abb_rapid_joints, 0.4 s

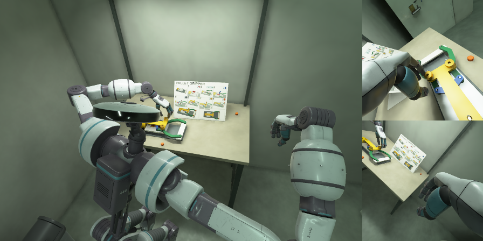R joints 126 93 -65 111 111 -84 -13, 527 -498 386, 0 0 -100, 81 59 0, 28, tips 22 33 153, 34 82 155, 9 82 154. L joints 126 74 -104 115 111 -52 -38, 618 293 105, 1 0 -100, -36 93 -1, 36, tips 20 -32 153, 33 -91 155, 9 -85 154. Torso joints 424. Base. Camera -208 -526 1075, 58 46 -67, 58 -81 -6
T_ROB_R: MoveAbsJ [125.9,93.0,-65.5,111.1,111.4,-83.7,-12.7], vmax, fine, tool0;
T_ROB_R: g_MoveTo 28.4;
T_ROB_R: Set_thumb [21.5,33.1,153.4];
T_ROB_R: Set_index [34.0,81.8,154.6];
T_ROB_R: Set_middle [9.1,82.1,154.4];
T_ROB_L: MoveAbsJ [126.1,74.4,-103.7,114.6,111.0,-51.8,-37.9], vmax, fine, tool0;
T_ROB_L: g_MoveTo 36.1;
T_ROB_L: Set_thumb [20.4,-31.9,153.0];
T_ROB_L: Set_index [33.1,-91.3,154.9];
T_ROB_L: Set_middle [9.4,-85.4,154.4];
Set_torso [423.5];
Set_base [0.0,0.0,0.0];

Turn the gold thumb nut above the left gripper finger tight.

T_ROB_R: MoveAbsJ [126.1,92.9,-65.3,111.2,111.3,-83.9,-12.5], vmax, fine, tool0;
T_ROB_R: g_MoveTo 28.8;
T_ROB_R: Set_thumb [21.7,33.5,153.1];
T_ROB_R: Set_middle [9.0,82.2,154.4];
T_ROB_L: MoveAbsJ [128.3,76.3,-105.9,119.9,108.6,-50.9,-34.2], vmax, fine, tool0;
T_ROB_L: g_MoveTo 32.5;
T_ROB_L: Set_thumb [21.0,-31.0,153.2];
T_ROB_L: Set_index [33.4,-81.3,154.1];
T_ROB_L: Set_middle [9.3,-85.5,154.4];
Set_base [0.1,0.1,0.0];
